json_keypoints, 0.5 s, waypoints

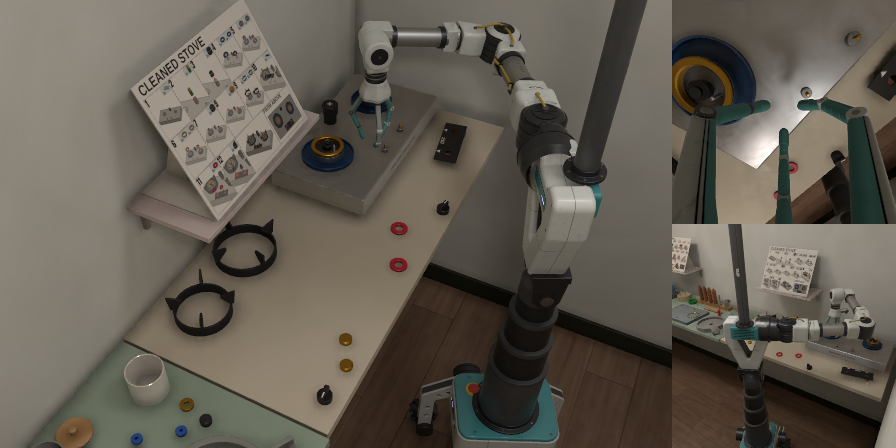R 416 -486 140, -1 -2 -100, -96 29 0, 44, tips 0 -29 199, 25 14 200, -25 14 199. Base. Camera 458 1172 1434, 3 -71 -70, -100 -4 0
{"arm": {"points": [416.3, -483.6, 260.2, 446.3, -495.3, 140.2, 384.8, -476.4, 140.2], "thumb": [0.0, -28.7, 199.2], "index": [24.7, 14.3, 199.6], "middle": [-24.8, 14.1, 199.2]}, "base": [0.0, 0.0, 0.000]}

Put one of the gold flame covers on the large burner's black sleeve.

{"arm": {"points": [423.3, -272.8, 239.4, 453.6, -282.6, 119.3, 392.2, -264.0, 119.4], "thumb": [0.0, -29.0, 199.2], "index": [24.5, 14.3, 199.6], "middle": [-25.0, 14.1, 199.2]}, "base": [0.0, -0.1, 0.000]}
